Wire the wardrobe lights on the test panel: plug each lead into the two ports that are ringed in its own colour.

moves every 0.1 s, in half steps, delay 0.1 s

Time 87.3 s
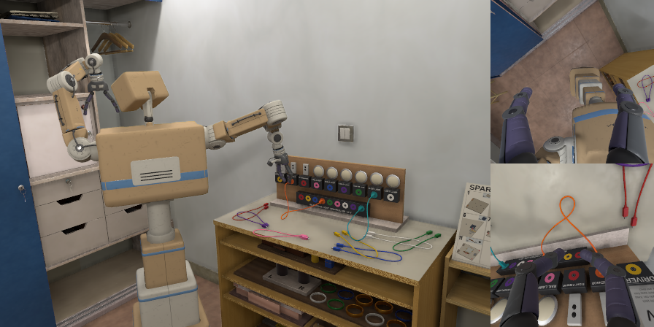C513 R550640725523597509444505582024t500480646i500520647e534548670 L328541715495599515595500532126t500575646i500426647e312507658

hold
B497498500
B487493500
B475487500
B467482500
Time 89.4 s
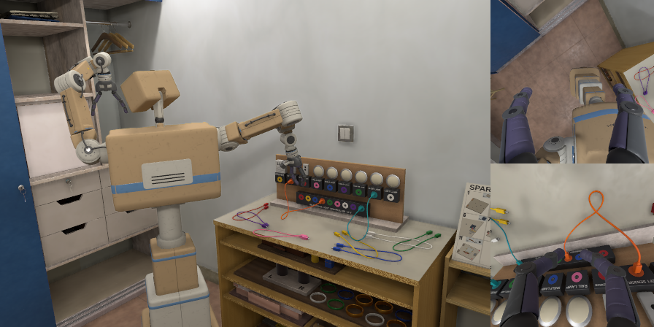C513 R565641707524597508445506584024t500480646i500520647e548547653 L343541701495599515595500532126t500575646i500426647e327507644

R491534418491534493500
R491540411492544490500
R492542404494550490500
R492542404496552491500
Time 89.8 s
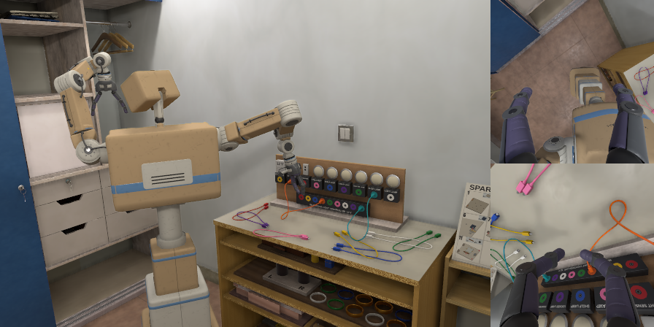C513 R564649690530595496470514594024t500480646i500520647e548548652 L343541701496599515595500532126t500575646i500426647e327507644

R491544402500554489500e503518486
R491544402504554488500
R491544400508556488500
R491546402513554489500
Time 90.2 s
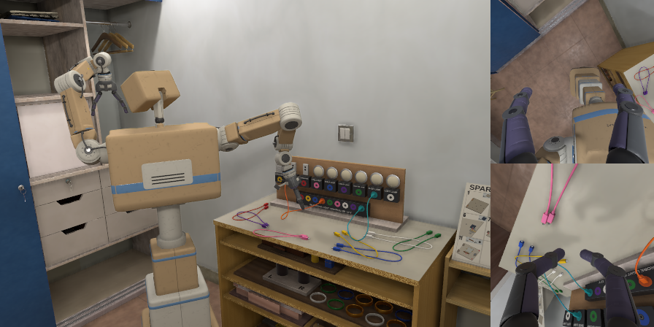C513 R562659669534593484511513599024t500480646i500520647e548551647 L343541701496599515595500532126t500575646i500426647e327507644

R493552406515552490500
R494550431512536493500e494524464
R495544459509518496500e501516487
R497530482506506500500e504510505
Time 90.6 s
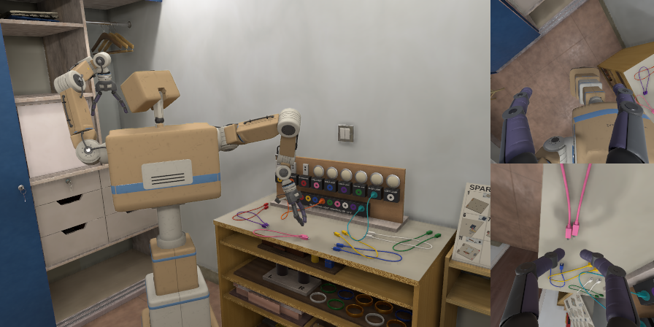C513 R561670652534592482542502591024t500480646i500520647e547557639 L343541701496599515595499532126t500575646i500426647e327507644

R500518494e505506507
R497508499e503504503
R497502499e501502504
R499500498502502499500e501502502
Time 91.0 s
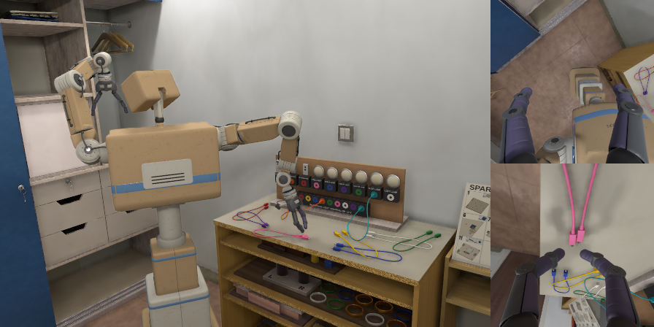C513 R561674651534593483543500590024t500480646i500520647e548558640 L343541701495599515595500532126t500575646i500426647e327507644

hold
R499496498500500500500
hold
R496500500t500506500i500495500
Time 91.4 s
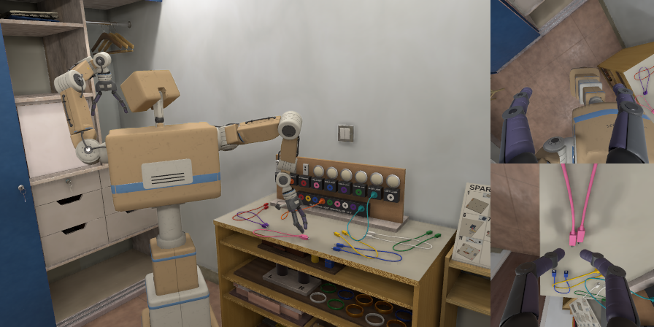C513 R561675651534593484544500590024t500480646i500520647e548558641 L343541701495599515595500532126t500575646i500426647e327507644

R481506507
R465512516500502500500t500506500i500495500
R464514517t500505500i500495500
R467512515i500495500
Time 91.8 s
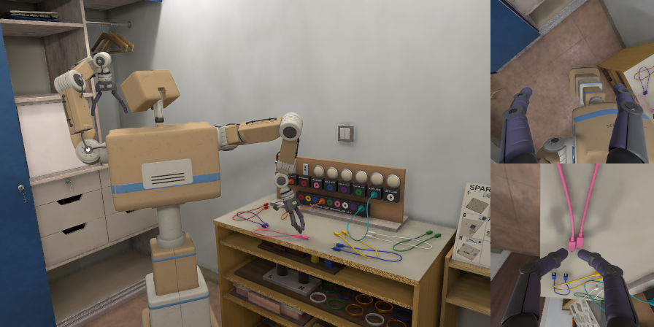C513 R557677653534593483544500590013t500486646i500516647e550562645 L343541701495599515595500532126t500575646i500426647e327507644

R476508510t500503499i500496499
R483504505501500502500t500508496i500489495
Rt500499500i500499500
R497502499t500498501
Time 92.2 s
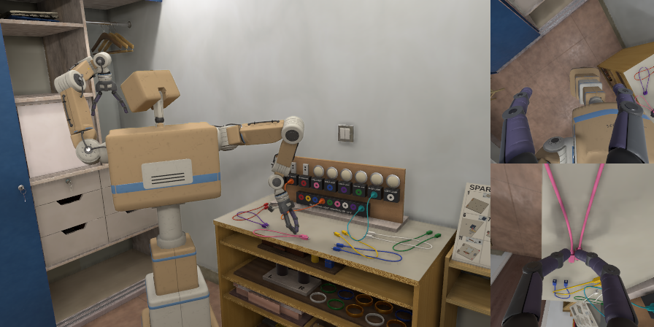C513 R552679655533593483544500590000t500492644i500508644e551564648 L343541701496599515595500532126t500575646i500426647e327507644

R499512498
R499522498
R497520499
R499512498t500494500i500506500
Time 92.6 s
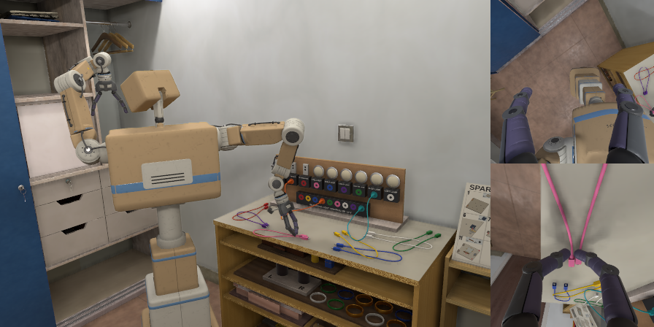C513 R552683655533593483544500590005t500489646i500511646e552568650 L343541701496599515595500532126t500575646i500426647e327507644

Rt500486500i500514500
Ri500514500
Ri500513500
Ri500509500
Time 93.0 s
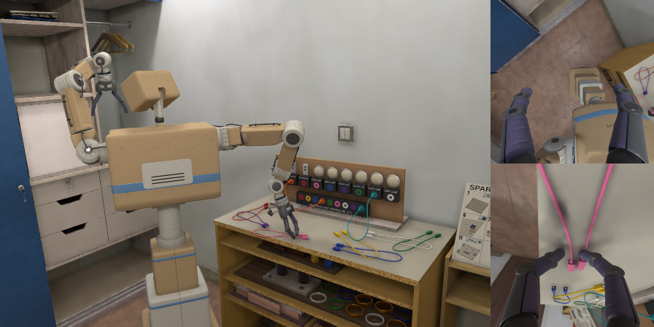C513 R552684655533593483544500590031t500476646i500523646e552568650 L343541701496599515595500532126t500575646i500426647e327507644

Ri500506500
R501498497
R513498490i500502501
R528498483t500504500i500498501
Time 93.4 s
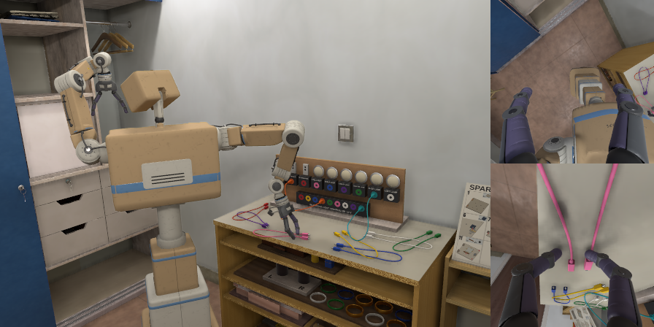C513 R553684655533593483544500590037t500475646i500529646e552568649 L343541701496599515595500532126t500575646i500426647e327507644

R540498476i500496500
R544498474i500495500
R528498483i500495500
R510500492i500495500
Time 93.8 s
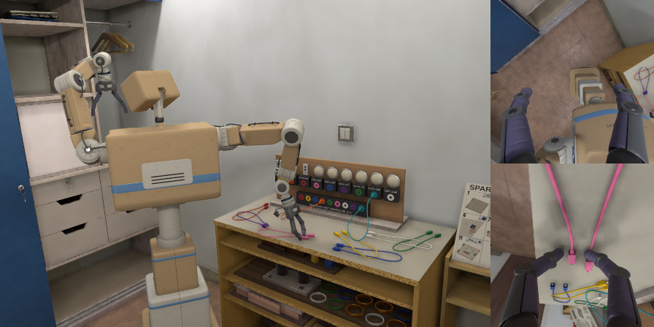C513 R562684651533593483544500590029t500479646i500525647e551565645 L343541701496599515595500532126t500575646i500426647e327507644

Rt500501500i500499500
Rt500505498i500494498
Rt500510497i500487496
Rt500516494i500477491
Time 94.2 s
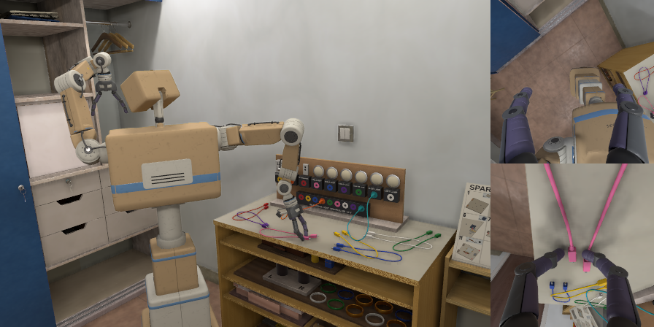C513 R562684651533593483544500590023t500482645i500521646e551566644 L343541701496599515595500532126t500575646i500426647e327507644

Rt500501502i500498502
Rt500498501i500501501
Rt500508497i500486495
Rt500522489i500469483
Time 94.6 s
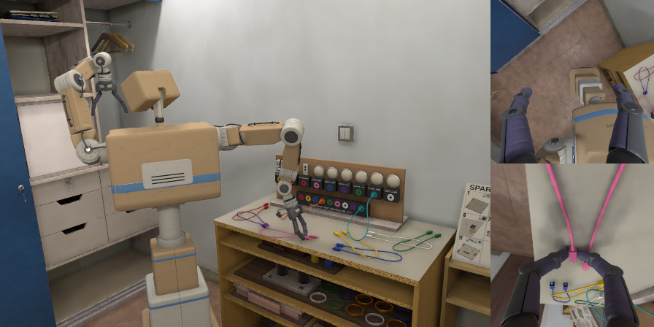C513 R562684651533593483544500590012t500486645i500515645e551566644 L343541701495599515595500532126t500575646i500426647e327507644

Rt500524487i500467480
Ri500468481
Rt500523487
Rt500523488
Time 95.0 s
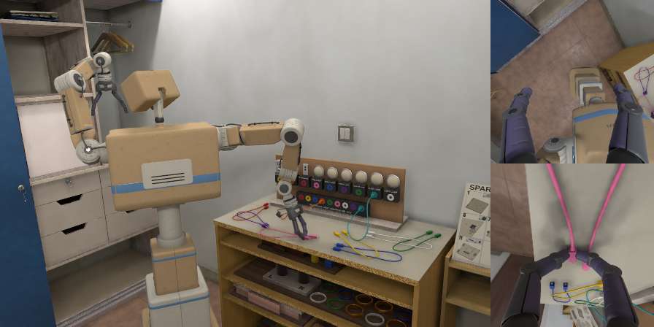C513 R562684651533593483544500590007t500489644i500512644e551566644 L343541701495599515595500532126t500575646i500426647e327507644

hold
hold
R500472500501498502500e493476488
R503444503502492506500e485448478
R516422517504480505500e477424481
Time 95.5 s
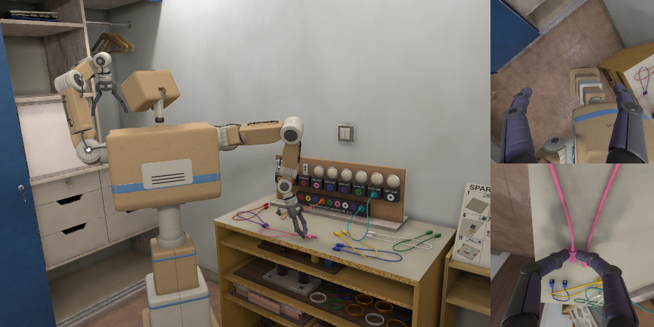C513 R562679651532594485542501591007t500489644i500512644e549560642 L343541701495599515595500532126t500575646i500426647e327507644

R531414535507468502500e475408503
R548416556509458501500e477410529
R560424571510450498500e480420542
R567430577509446496500e481442533
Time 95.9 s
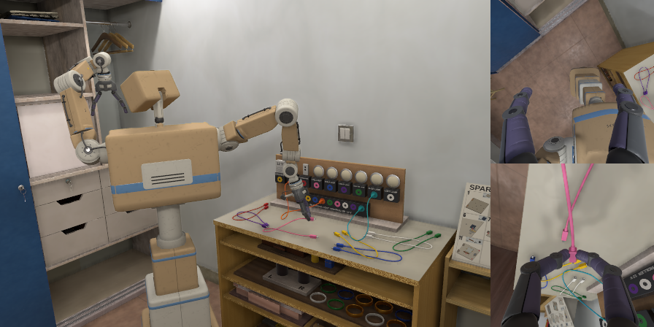C513 R572662663533594499514496599007t500489644i500512644e544541647 L343541701495599515595500532126t500575646i500426647e327507644

R570432580507444495500
R571436582507444495500
R571442582504444494500
R574446584503442492500
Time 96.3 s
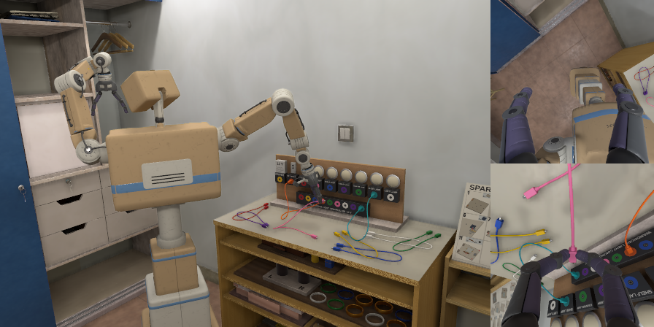C513 R587649681533593516473492596007t500489644i500512644e542535651 L343541701495599515595500532126t500575646i500426647e327507644

R576454588501438491500
R572490583496440491500
R564530576494442491500
R543574550493450494500
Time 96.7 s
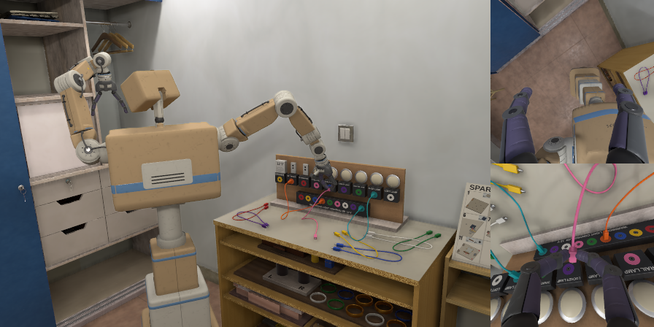C513 R602646700527592528434497575007t500489644i500512644e547542661 L343541701496599515595500532126t500575646i500426647e327507644

R518600519492462497500
R503590501495480498500
R497564497497492499500
R496536495
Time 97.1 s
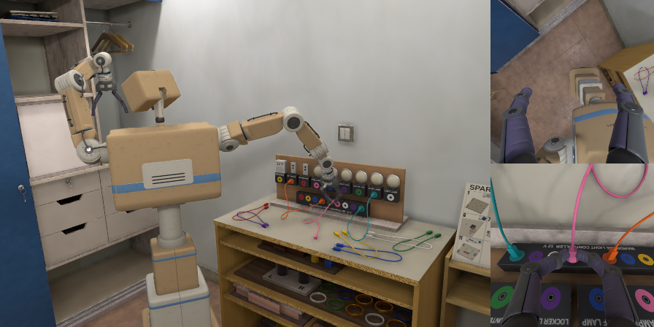C513 R605666703522593529421500561007t500489644i500512644e552557668 L343541701496599515595500532126t500575646i500426647e327507644

R497520497
R499510496
R499504498
R499502498
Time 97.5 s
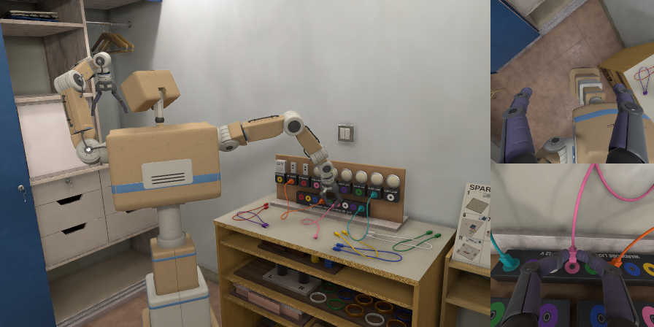C513 R605668703523593529421500562007t500489644i500512644e553560669 L343541701496599515595500532126t500575646i500426647e327507644

hold
R497496497
hold
hold
